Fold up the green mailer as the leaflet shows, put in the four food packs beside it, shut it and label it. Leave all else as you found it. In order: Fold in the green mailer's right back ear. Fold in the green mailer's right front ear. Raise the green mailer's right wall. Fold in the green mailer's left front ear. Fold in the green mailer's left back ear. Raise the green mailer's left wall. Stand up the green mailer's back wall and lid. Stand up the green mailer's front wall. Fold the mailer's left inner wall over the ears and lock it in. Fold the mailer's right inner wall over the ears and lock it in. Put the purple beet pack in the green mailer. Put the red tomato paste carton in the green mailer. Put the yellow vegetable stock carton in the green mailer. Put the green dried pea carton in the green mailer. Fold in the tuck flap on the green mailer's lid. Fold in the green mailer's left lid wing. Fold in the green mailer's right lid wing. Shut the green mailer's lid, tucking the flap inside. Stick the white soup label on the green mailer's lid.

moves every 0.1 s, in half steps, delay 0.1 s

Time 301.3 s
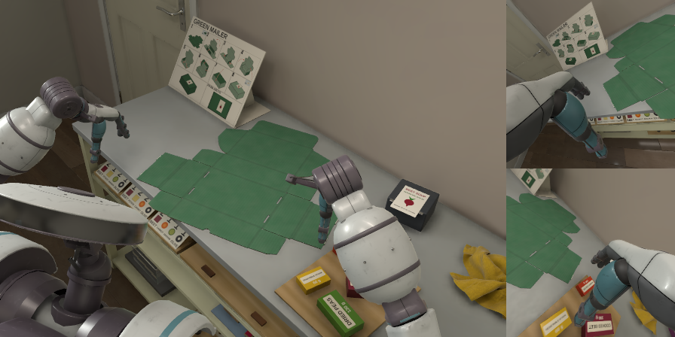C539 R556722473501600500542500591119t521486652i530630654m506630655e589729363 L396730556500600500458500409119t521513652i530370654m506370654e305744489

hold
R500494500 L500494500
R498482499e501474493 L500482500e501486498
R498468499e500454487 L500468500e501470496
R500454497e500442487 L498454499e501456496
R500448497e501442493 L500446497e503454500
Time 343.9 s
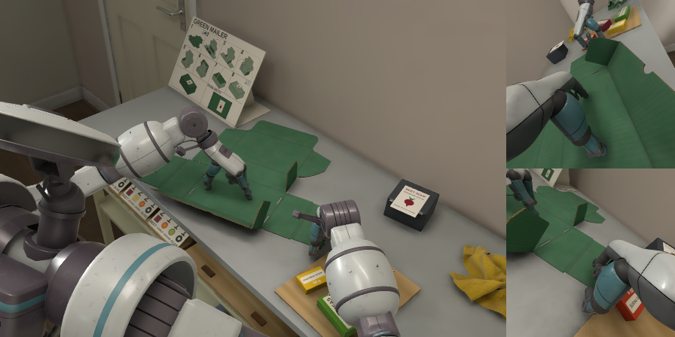C539 R552765492483598502529503596001t524529633i530552580m508550580e569730353 L488763543501600501404501529081t522513651i521376654m509446593e368745512

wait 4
R503506505
R503510505499500502500
R502516507 Li503514503
R502518507
R502516507
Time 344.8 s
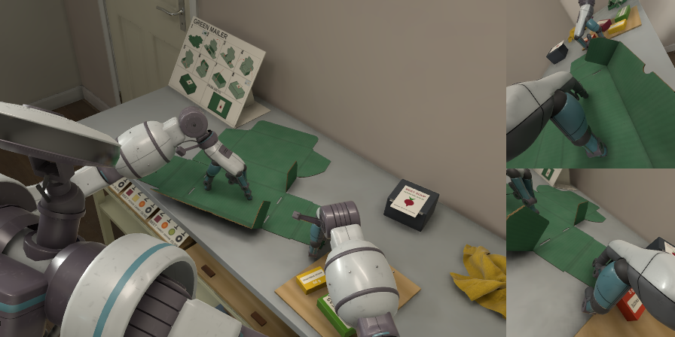C539 R552767492482598502529503596001t524529633i530552580m508550580e569731353 L488763543501600501404501529081t522512651i522376654m509446593e368745512

R503514505
R503514505 Li502515503
R503504505
hold
hold
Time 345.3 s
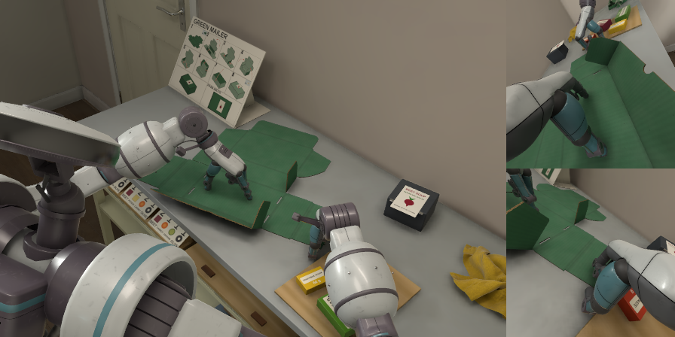C539 R552767492482598502529503596001t524529633i530552580m508550580e569731353 L488763543501600501404501529081t522513651i522376654m509446593e368745512

hold
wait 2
R507506511
R509508517
R511508522
R513506523 Li501515503
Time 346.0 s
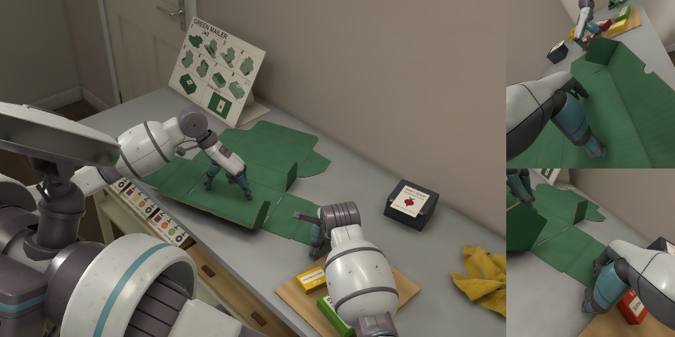C539 R553768494482598502529503596001t524529633i530552580m508550580e569732355 L488763543501600501404501529081t522512651i522376654m509446593e368745512

R509506520
R509508520
hold
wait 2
Li503515503
R508504516
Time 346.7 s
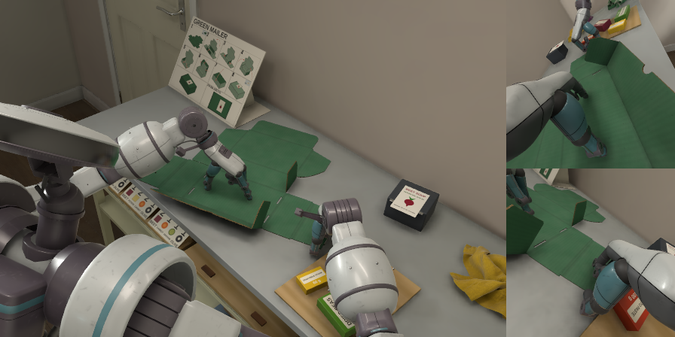C539 R554767495483598501529504596006t525524636i530552580m508550580e569733357 L487763542501600501404501529081t521512651i521376654m509446593e368746512

R508488516
R505468519501502498500
R501448521499500494500
R491432524496500489500 Li503514503
R480420528494500482500
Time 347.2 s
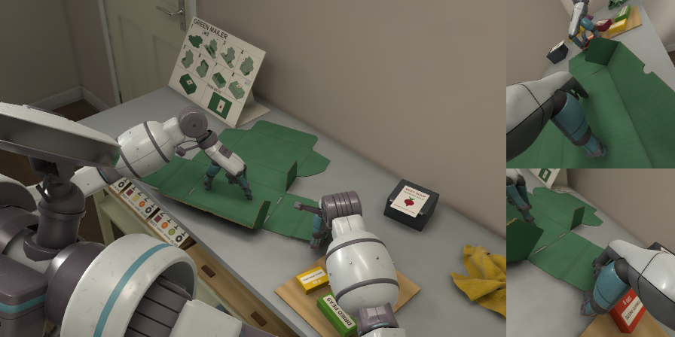C539 R553760496484599502529503596007t524523637i530552580m508550580e570731360 L488763543501600501404501529081t522513651i521376654m509446593e368746512

R470414535493498477500
R460416540490498474500 Li504514503
R458428540492500475500
R460446540493500479500
R479474527494498488500
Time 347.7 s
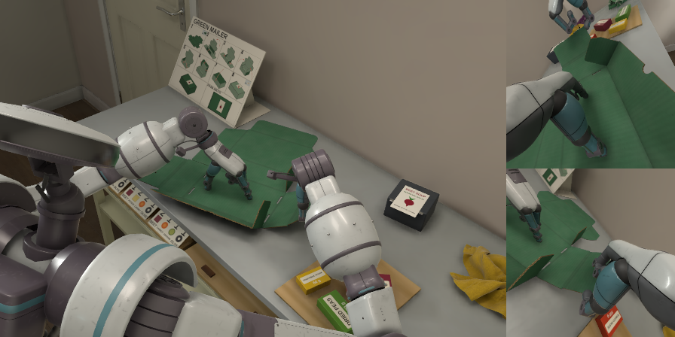C539 R544739501504600496530503595006t525525636i530552580m508550580e571728379 L488763543501600501404501529081t522512651i521376654m509446593e368745512

R503508505497498498500
R527536486502498504500
R538554474507498508500
R538564469512492507500
R527568463519486505500e505490376
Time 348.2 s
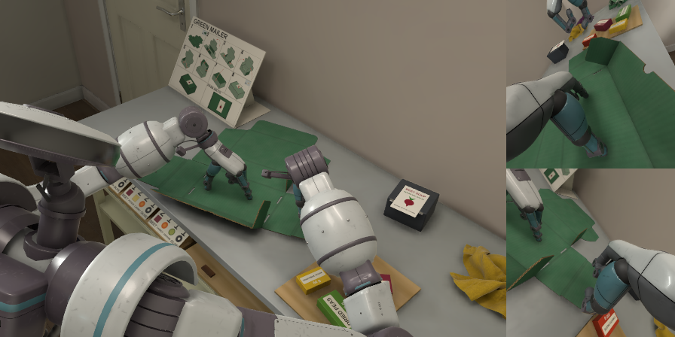C539 R546740501507600496528502596002t524529633i530552580m508550580e571728377 L488763543501600501404501529081t522512651i522376654m509446593e368745512

R514562463522484505500e502480376 Li502515503
R507552469521484506500
R504536483515488504500
hold
R502508504
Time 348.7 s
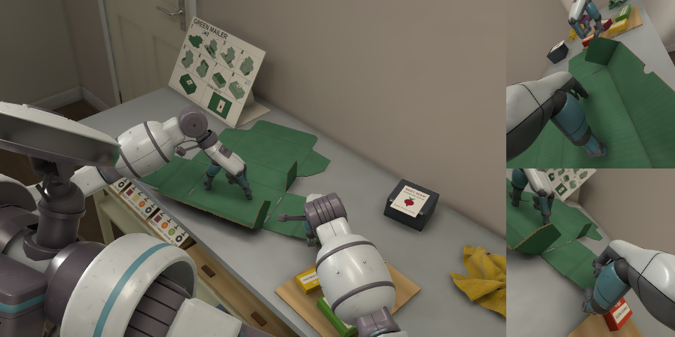C539 R549754492503599513516486598002t524529633i530552580m508550580e572724350 L488763543501600501404501529081t522512651i521376654m509446593e368745512

hold
R503506505
hold
hold
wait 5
R504526508506492499500
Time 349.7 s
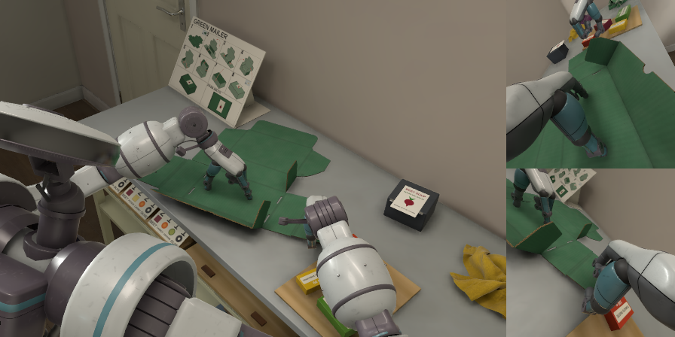C539 R549754492503599514516486598002t524529633i530552580m508550580e572724349 L488763543501600501404501529081t522512651i521376654m509446593e368745512

R508548512513482500500
R515556520513480500500
R519548531512484502500
R520526542507488501500
R519498546502490501500
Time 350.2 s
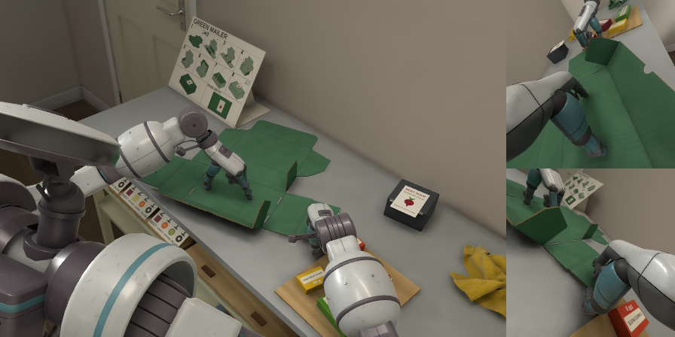C539 R552764496500597523502477597003t525527634i530552580m508550580e571725346 L488763543501600501404501529081t522512651i521376654m509446593e368745512

R505452542502484501500 Li504514503
R487420533500476500500
R467404532500472500500 Li507514504
R450404540500472500500 Li508514504
R435412546499474502500
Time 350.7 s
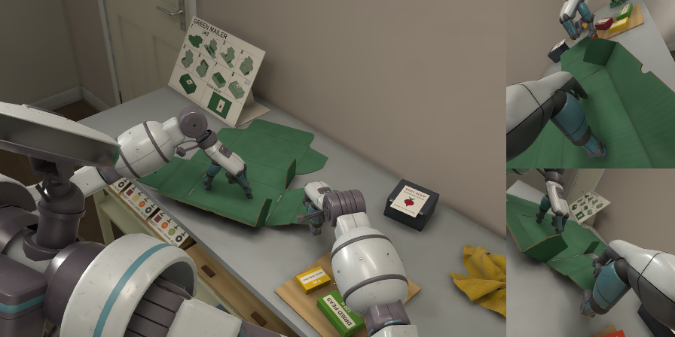C539 R547747503496597524484476596007t526524636i530552580m508550580e573722354 L488763543501600501404500528081t522513651i519377654m509446593e368745512

R425422553500476503500
R415438558500474503500 Li509514503
R409456560500474503500
R406474563499474502500
R407488562499476502500 Li509514504
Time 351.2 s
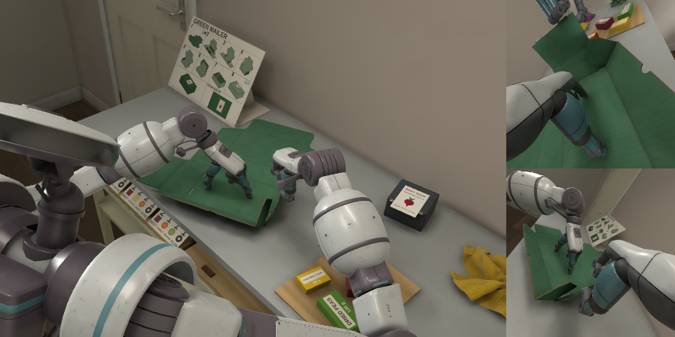C539 R524728514491597523464476590004t526527634i530552580m508550580e573724376 L488763543501600501404501527081t522512651i520376654m509446593e368745512

R420494546499482502500
R442498528502486501500
R472500516502492501500
R497506508
R522506495499504502500
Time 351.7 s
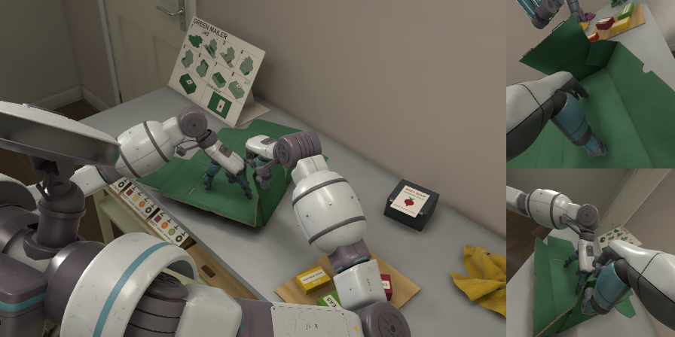C539 R508726521488597521452476584002t524528634i530552580m508550580e568728394 L488763544501600501404501527081t523512651i522376654m509446593e368745512

R545508485499510502500e517486460
R571510472500516500500
R590514464500520500500
R595524461499520502500
R593536464499518502500
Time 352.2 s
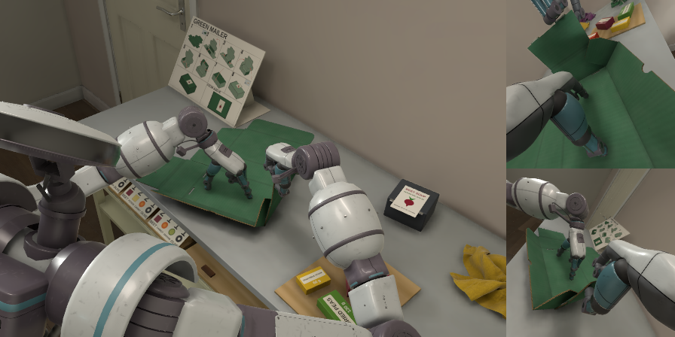C539 R525728514491597522464476590002t524529633i530552580m508550580e572725382 L488763544501600501404501527081t523512651i522376654m509446593e368746512

R585534471500512500500 Li506514503
R574518477 L495550493
R558482488 L498528493499504502500
R542448495 L501502493
R521436499498500499500 L499486494
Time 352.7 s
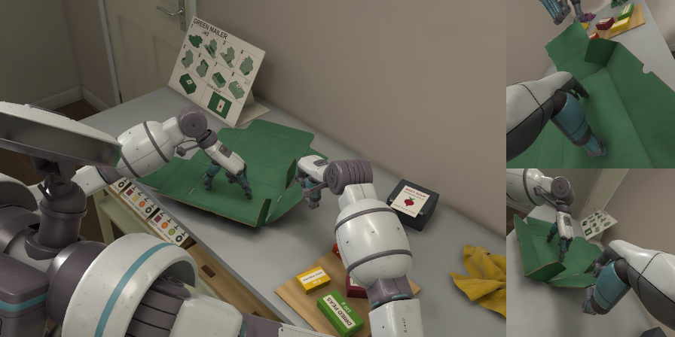C539 R544729507492597524470475592002t524529633i530552580m508550580e575720365 L488762543501600501404501527078t523511651i524378655m509446593e367746512

R506446499 L497476498t500499501i503510502
R500468500 L498478499500502500500t497503501i498496500
Li495486497
Lt497502500i494486496
Lt499501500
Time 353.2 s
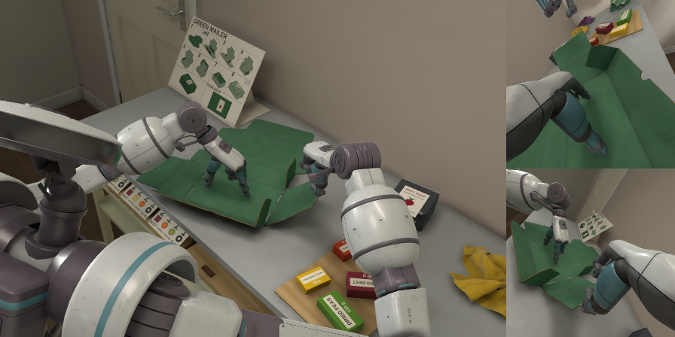C539 R546720507492597523470476592002t524529633i530552580m508550580e577716368 L488758543501600500404501528077t522510653i524380656m509446593e368744513

Li498494498
hold
R497500498
R497498495
hold
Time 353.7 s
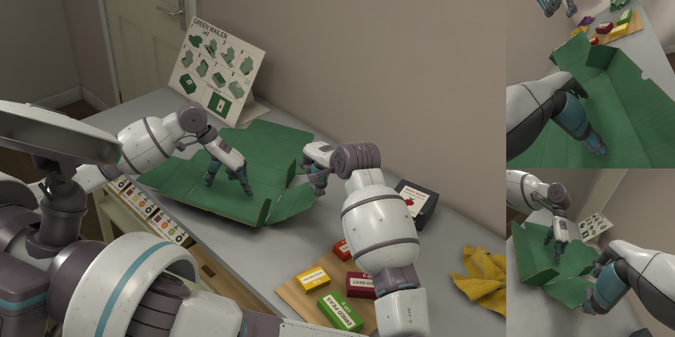C539 R545720507492597523470476592002t524529633i530552580m508550580e577716368 L488758543501600500404501529080t521511653i521376654m509446593e368744513

hold
hold
R484488510498494499500t498505500i501501524m501503511 L499480504500498500500t500497500i500502500
R467476522497486498500t498502500i496531554 L497458510499496502500t500493500i500506500
R449482538491474495500t499497500i495538548 L484448533498496503500t500491501i500508500
R436498551488462493500t501492501i495532526m500502504 L472456557495498503500t500490500i500506498
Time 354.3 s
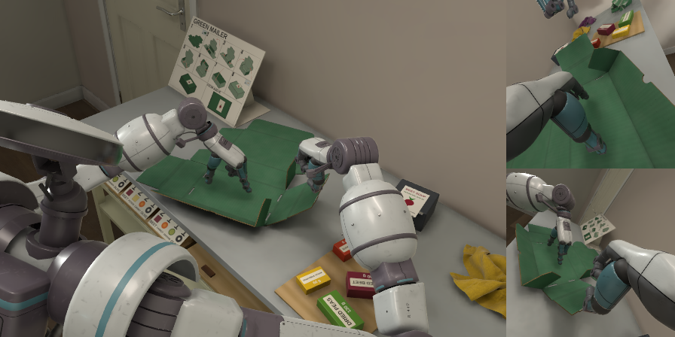C539 R542717508492597522465477591001t522532634i531555609m509552589e577716373 L487754543500600500404500527073t522507653i522382656m509446593e369742514

R427506562486456492500t501490506i495519510 L462484580493500505500t500490500i500504498
R424510563486456492500t500490512i496512512 L459510590492502504500t500489500i500504499
R424518563488460493500t499489515i496515517e469496619 L456522593492504504500t500490499i500507500
R424528560489464491500t499490512i498512513 L455524592493504505500t500490495i500509496
R429542556492472494500t501490507i500507506 L455524592493504505500t501489487i500510490
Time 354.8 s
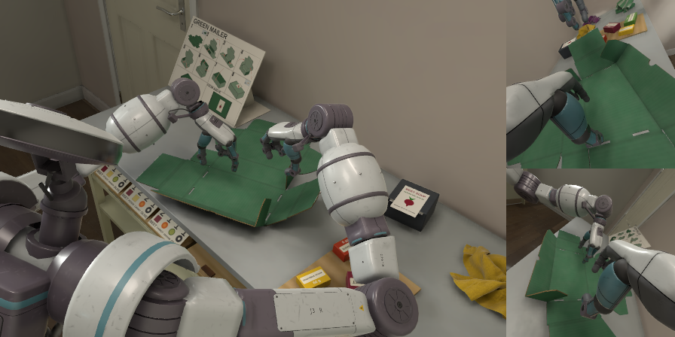C539 R523718523493600507433490573039t523517646i522599648m509554593e570717405 L477751563497600494404499528052t522491653i522392655m509446593e369734519

R432552553494480495500t501491503i500510502 L456524590493504505500t502490482i502509485
R440562549497486495500t502489501i500512501 L457524589493504505500t502493485i503509485
R445566546498488496500t502488500i500513500 L460522586493504505500t501493493i502509491
R457572535498490496500t498488500i500508500 L467516571496502505500t500494498i501504496
R468574523500494497500t497489500i500509499 L476512550499502504500t500497499i500503499
